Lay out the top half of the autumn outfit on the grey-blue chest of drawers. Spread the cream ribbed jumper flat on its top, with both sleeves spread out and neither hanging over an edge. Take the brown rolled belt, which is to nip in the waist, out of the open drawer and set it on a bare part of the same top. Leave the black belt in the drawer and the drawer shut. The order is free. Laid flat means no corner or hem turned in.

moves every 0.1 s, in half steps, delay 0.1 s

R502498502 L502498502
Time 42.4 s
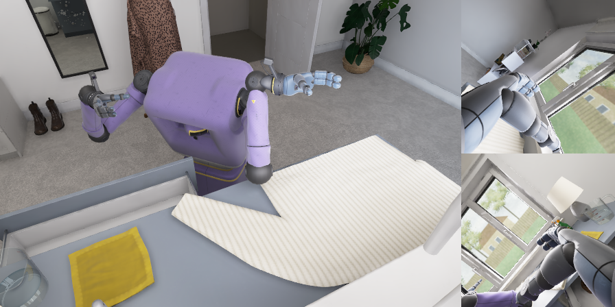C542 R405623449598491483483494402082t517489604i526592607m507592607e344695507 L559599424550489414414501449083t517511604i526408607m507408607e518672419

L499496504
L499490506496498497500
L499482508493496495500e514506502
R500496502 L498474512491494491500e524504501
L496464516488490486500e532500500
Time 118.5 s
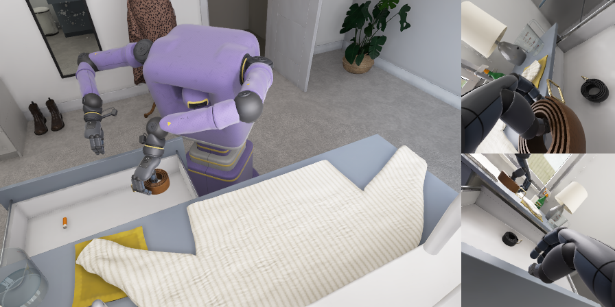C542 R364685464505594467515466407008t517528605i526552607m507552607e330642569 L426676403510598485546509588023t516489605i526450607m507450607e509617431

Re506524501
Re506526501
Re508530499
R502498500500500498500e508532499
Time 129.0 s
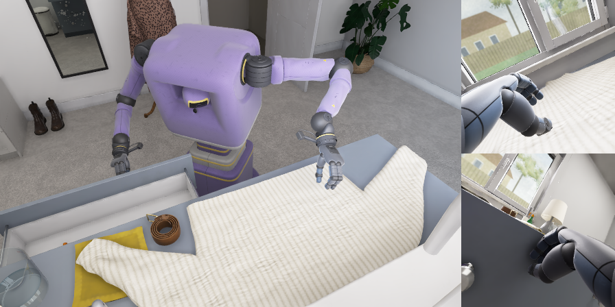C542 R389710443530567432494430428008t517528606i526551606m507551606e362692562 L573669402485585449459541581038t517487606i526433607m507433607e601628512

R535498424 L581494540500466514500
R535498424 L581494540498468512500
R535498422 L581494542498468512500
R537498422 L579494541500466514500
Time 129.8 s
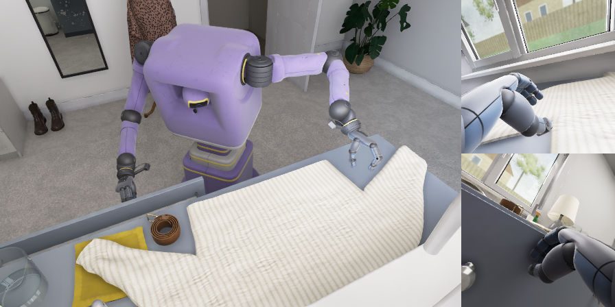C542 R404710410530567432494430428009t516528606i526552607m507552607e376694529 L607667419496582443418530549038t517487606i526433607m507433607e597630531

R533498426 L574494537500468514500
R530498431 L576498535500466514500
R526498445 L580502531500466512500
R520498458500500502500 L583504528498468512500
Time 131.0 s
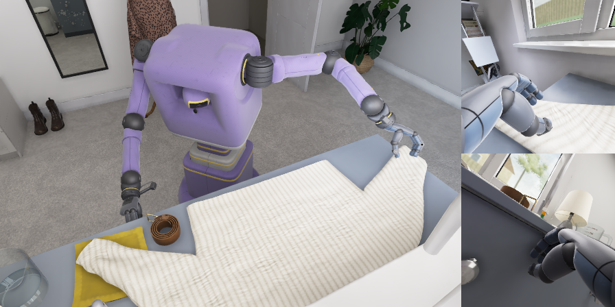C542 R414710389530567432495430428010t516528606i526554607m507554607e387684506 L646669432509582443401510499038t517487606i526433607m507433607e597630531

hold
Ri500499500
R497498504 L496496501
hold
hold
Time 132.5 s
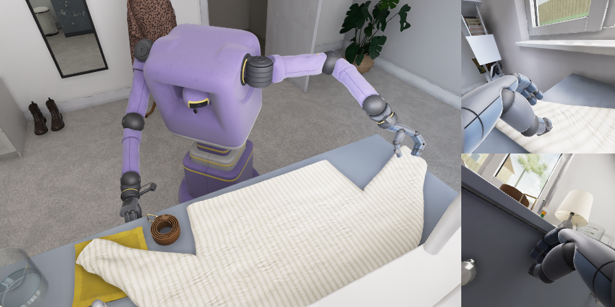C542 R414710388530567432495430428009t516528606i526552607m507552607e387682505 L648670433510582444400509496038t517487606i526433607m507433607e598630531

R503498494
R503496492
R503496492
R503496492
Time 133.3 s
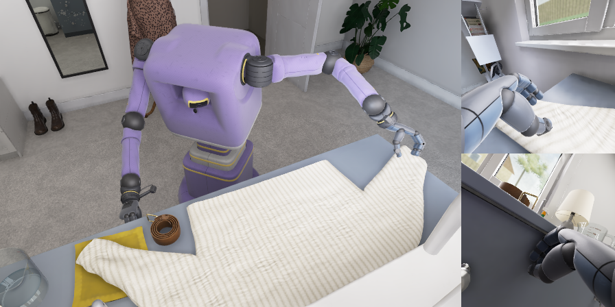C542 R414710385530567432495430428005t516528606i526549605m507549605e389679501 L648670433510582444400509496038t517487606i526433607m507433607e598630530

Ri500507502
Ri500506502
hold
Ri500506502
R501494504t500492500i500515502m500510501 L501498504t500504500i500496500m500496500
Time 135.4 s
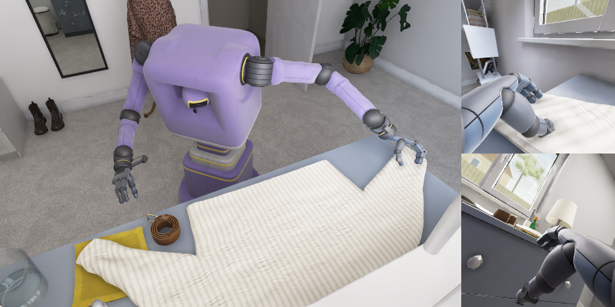C542 R402700415530567432494430429082t516489604i526592606m507592606e373694533 L659686439512571431401513496045t519490606i526429606m507429606e594645534

Lt495501500
L502508502
L502502502
L493502505502494500500t494501499m500498500
L479504509502488500500
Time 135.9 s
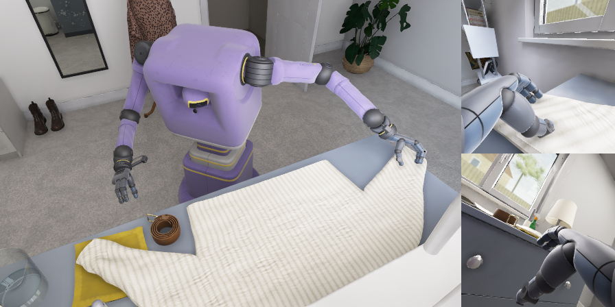C542 R402700415530567432494430429082t516489604i526592606m507592606e373694533 L659685439513572432401513495045t518490606i526429607m507429607e594646534

L464504513502482502500t494502499e490522515
L453504516502476502500t495504500e492512513
L449506517500474500500e497506510
L447506517500472500500t495505500m500501500e499496504
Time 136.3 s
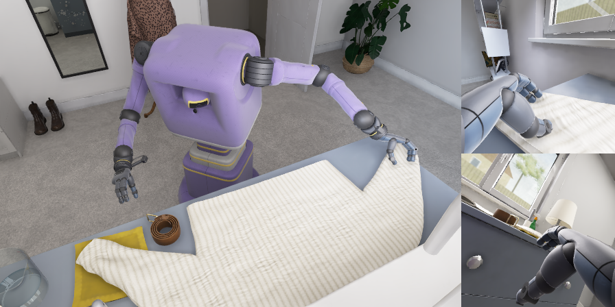C542 R402700415530567432494430429082t516489604i526592606m507592606e373694533 L650685442523572434403513479046t517489605i526427607m507427607e592648537

L447506519502472502500e504488499
L447506517502474502500t495505500e507486493
L453504516502476502500t495506500e508490487
L460504513502480502500m500501500
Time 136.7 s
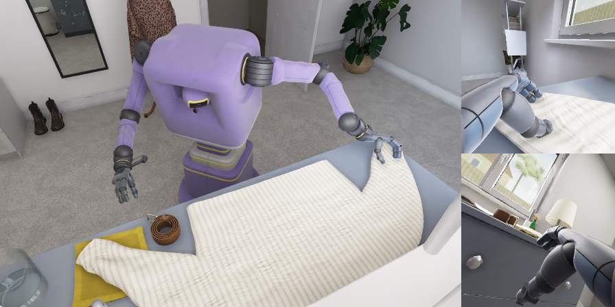C542 R402700415530567432494430429082t516489604i526592606m507592606e373694533 L640685445535571440409513461046t517490606i526428607m507428607e593646537

L472496510502488502500
L487482506502494500500m500501500
L497462504m500501500
L500440502t499503500
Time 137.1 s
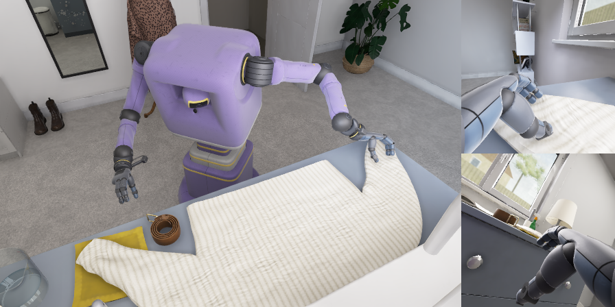C542 R402700415530567432494430429082t516489604i526592606m507592606e373694533 L637682446539572442411513456049t513494606i526429607m507429607e594645536

L499438504t503495500i500504500m500502500
L499452504t504500500i500500499m500500499
L500472502t503496500i500503500m500502500
L498486502t502499500i500498500m500498500
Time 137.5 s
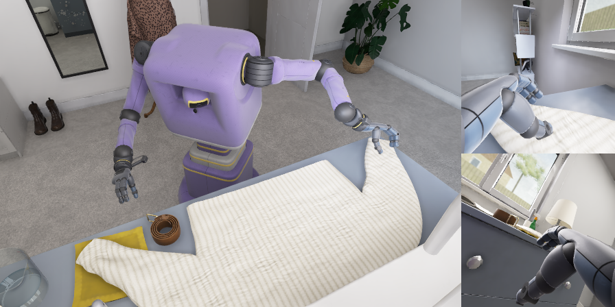C542 R402700415530567432494430429082t516489604i526592606m507592606e373694533 L637672446538572442411512456047t516492606i526430606m507430606e594642537

hold
hold
L500498502
hold
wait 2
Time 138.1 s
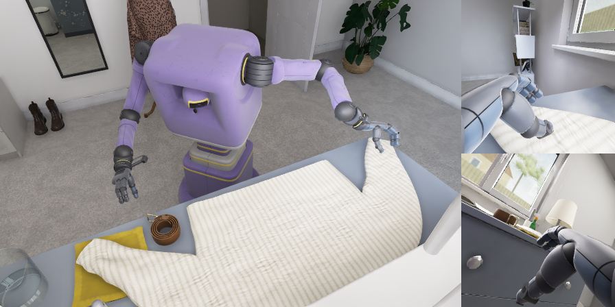C542 R402700415530567432494430429082t516489604i526592606m507592606e373694533 L637672446539572442411513456047t517491606i526428606m507428606e594642537

hold
hold
hold
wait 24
L502490500498502500500t500504500i500496500m500496500
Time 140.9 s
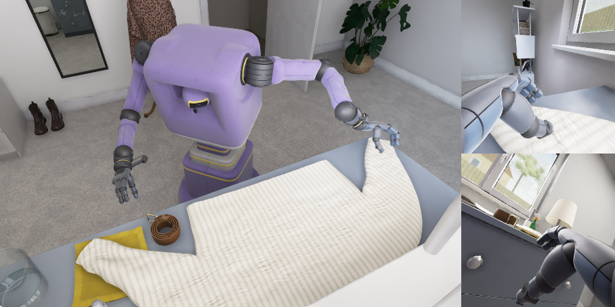C542 R402700415530567432494430429082t516489604i526592606m507592606e373694533 L637672446539572442411513456047t517491606i526428606m507428606e594642537

L504480499t500515500i500485500m500485500
L509468495496504497500t500518499i500480500m500483500
L513456492496506497500t500515498m500485500
L518444490494508497500m500492500
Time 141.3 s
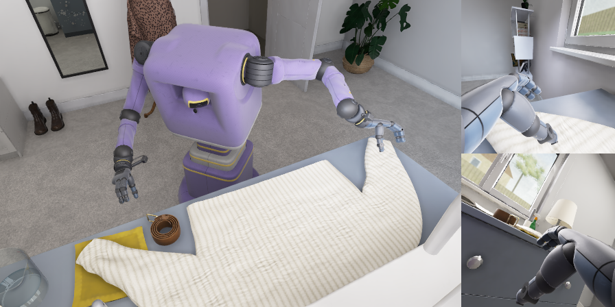C542 R402700415530567432494430429082t516489604i526592606m507592606e373694533 L639666445538571440410513458080t517508605i526412607m507412607e594640537

L518434486492510497500
L520430485493510495500
L520430485495508495500
L518440488495508495500
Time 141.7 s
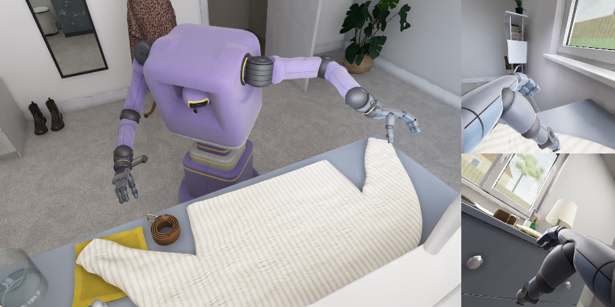C542 R402700415530567432494430429082t516489604i526592606m507592606e373694533 L643652441535567434408513464083t517511604i526408607m507408607e595637536

L514450490494506497500
L509464493496504497500
L506476497498504498500
L504486501
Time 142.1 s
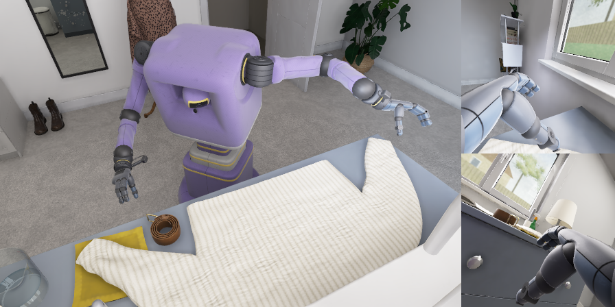C542 R402700415530567432494430429082t516489604i526592606m507592606e373694533 L646645439533565431406514468083t517511604i526408607m507408607e596635535

hold
hold
hold
hold
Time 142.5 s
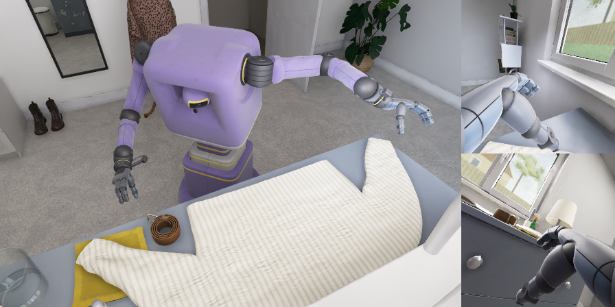C542 R402700415530567432494430429082t516489604i526592606m507592606e373694533 L646644438533565431406514468083t517511604i526408607m507408607e596635535

hold
hold
hold
hold
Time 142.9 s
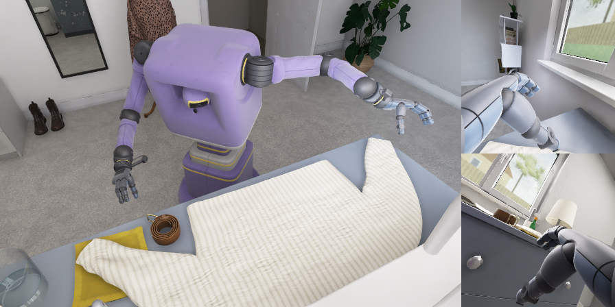C542 R402700415530567432494430429082t516489604i526592606m507592606e373694533 L646644438533565431406514468083t517511604i526408607m507408607e596635535

hold
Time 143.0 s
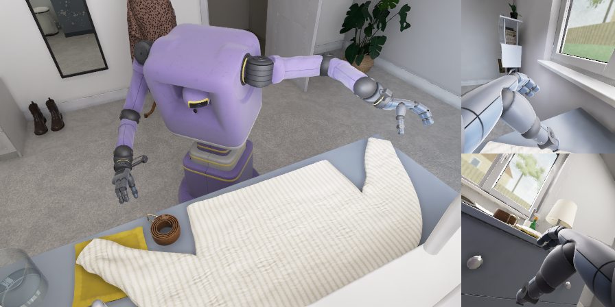C542 R402700415530567432494430429082t516489604i526592606m507592606e373694533 L646644438533565431406514468083t517511604i526408607m507408607e596635535

hold
hold
hold
hold
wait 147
done
